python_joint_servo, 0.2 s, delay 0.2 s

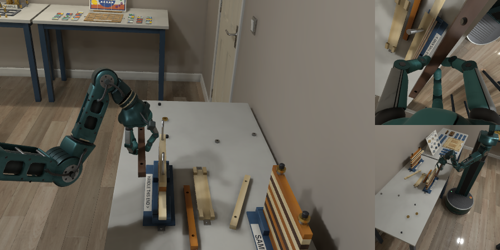R joints 49 50 101 -31 -111 -160, 370 -423 242, -1 -9 -100, 1 100 -9, 22, tips 0 -25 153, 15 8 150, -14 8 150. Torso joints 636. Base. Camera -559 -409 864, 85 -15 -50, -14 -99 6
arm.servo_j([0.850, 0.868, 1.754, -0.536, -1.936, -2.789])
arm.gripper.move(0.022)
arm.move_thumb(0.000, -0.025, 0.153)
arm.move_index(0.015, 0.008, 0.150)
arm.move_middle(-0.014, 0.008, 0.150)
torso.move(0.636)
base.move(0.000, 0.000, 0.000)

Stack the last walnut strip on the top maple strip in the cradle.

arm.servo_j([0.847, 1.131, 1.348, -0.526, -1.850, -2.668])
arm.gripper.move(0.008)
arm.move_thumb(0.000, -0.006, 0.144)
arm.move_index(0.011, -0.002, 0.146)
arm.move_middle(-0.010, -0.004, 0.145)
